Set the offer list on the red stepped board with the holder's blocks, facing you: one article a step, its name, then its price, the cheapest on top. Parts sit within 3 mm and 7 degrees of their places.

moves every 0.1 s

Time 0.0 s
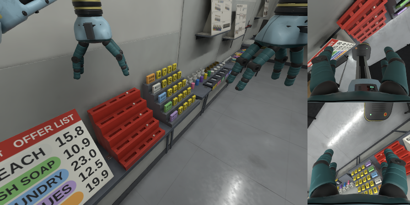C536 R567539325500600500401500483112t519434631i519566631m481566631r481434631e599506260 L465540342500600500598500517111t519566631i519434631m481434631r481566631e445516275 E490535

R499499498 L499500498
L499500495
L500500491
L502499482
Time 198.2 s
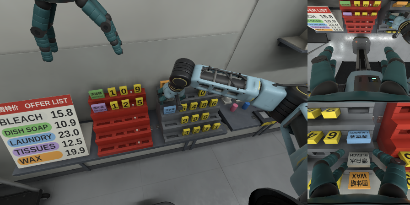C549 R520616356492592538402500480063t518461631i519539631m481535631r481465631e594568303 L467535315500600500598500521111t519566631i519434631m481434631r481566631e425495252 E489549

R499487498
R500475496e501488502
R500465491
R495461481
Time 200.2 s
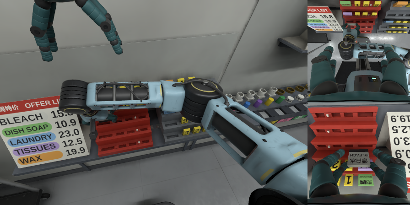C549 R452612325493592538402501480063t518461631i519539631m481535631r481465631e530567306 L467535315500600500598500521111t519566631i519434631m481434631r481566631e426495252 E489549

R479528512
R491525511
R498519507
hold
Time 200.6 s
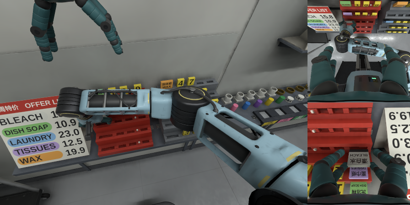C549 R444621328493592538402501480063t518461631i519539631m481535631r481465631e525569303 L467535315500600500598500521111t519566631i519434631m481434631r481566631e426495252 E489549

hold
R501502500
hold
hold
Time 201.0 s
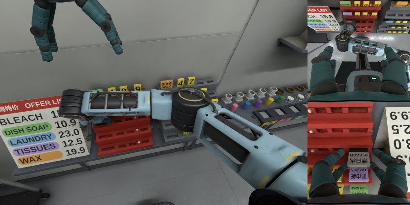C549 R444622329492592538402500480063t518461631i519539631m481535631r481465631e525570303 L467535315500600500598500521111t519566631i519434631m481434631r481566631e426495252 E489549

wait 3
R502499499
R503499499
hold
hold
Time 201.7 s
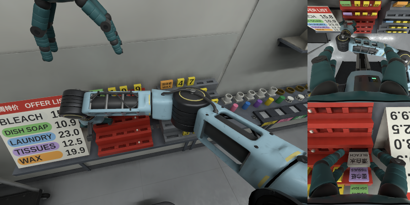C549 R445622329492592538402500480063t518461631i519539631m481535631r481465631e525570303 L467535315500600500598500521111t519566631i519434631m481434631r481566631e426495252 E489549

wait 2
R501500500
hold
R500502500
R500504500
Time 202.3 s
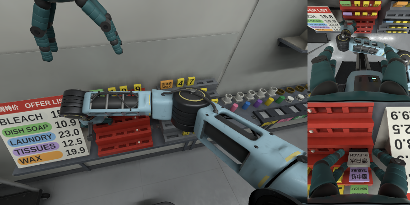C549 R445623329492592538402500480063t518461631i519539631m481535631r481465631e525570303 L467535315500600500598500521111t519566631i519434631m481434631r481566631e426495252 E489549

R500506500
R501506500
R501506499e499499500
R501507499
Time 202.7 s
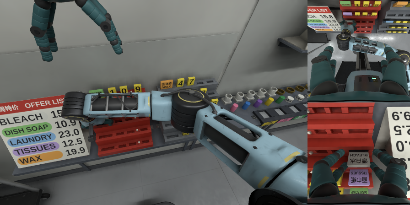C549 R444625329492592538402500480063t518461631i519539631m481534631r481465631e525571303 L467535315500600500598500521111t519566631i519434631m481434631r481566631e426495252 E489549

R501507499
hold
R502503499
hold
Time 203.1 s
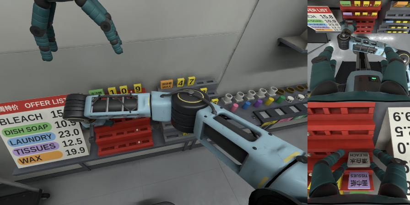C549 R445627329492592538402500480063t518461631i519539631m481534631r481465631e525571303 L467535315500600500598500521111t519566631i519434631m481434631r481566631e426495252 E489549

R501500499
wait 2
Rm500509500r500491500
Rm500515499r500485499
Rm500515499r500485499
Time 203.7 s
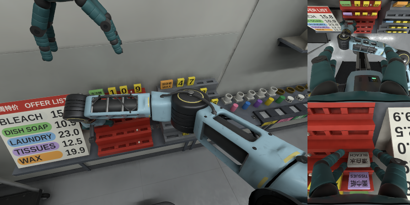C549 R444627329492592538402500480063t518461631i519539631m481539631r481460631e525571303 L467535315500600500598500521111t519566631i519434631m481434631r481566631e426495252 E489549

Rm500512499r500489499
Rm500501500r500499500
Rm500497501r500503501
Rm500495501r500504501
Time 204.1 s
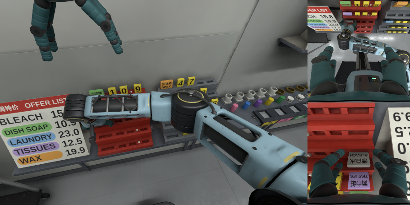C549 R444627329492592538402500480063t518461631i519539631m481549630r481452630e525571303 L467535315500600500598500521111t519566631i519434631m481434631r481566631e426495252 E489549

Rr500503500
Rm500498500r500502500
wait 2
R502492498t500512500i500488500m500489500r500512500
R503484497m500488500
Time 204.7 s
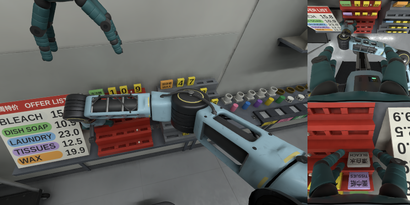C549 R445627329492592538402500480059t518463631i519538631m481543631r481457631e525571303 L467535315500600500598500521111t519566631i519434631m481434631r481566631e426495252 E489549

R511476492t500511500i500488500m500488500r500512500
R522474489i500495500m500488500r500512500
R541482491t500503499i500496499m500496499r500504499
R557493495t500512497i500483495m500484496r500516496
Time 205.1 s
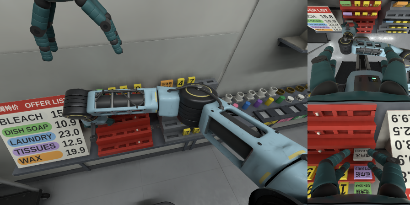C549 R448620327492592538402500479038t518473631i519528631m481530631r481470631e532569306 L467535315500600500598500521111t519566631i519434631m481434631r481566631e426495252 E489549

R569503500t500502499i500496499m500496499r500504499
R575509502t500508498i500487497m500486497r500514497
R577511502t500494502i500507502m500503502r500497502e572505508
R578512502i500507502e575502502
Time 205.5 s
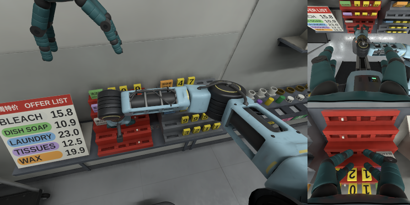C549 R472621327491592539402499479021t518480629i519517629m481519629r481481629e553571312 L467535315500600500598500521111t519566631i519434631m481434631r481566631e426495252 E489549

R578512502e575500496
R578512502e575499489
R578512502e574496483
R577512502e574495476
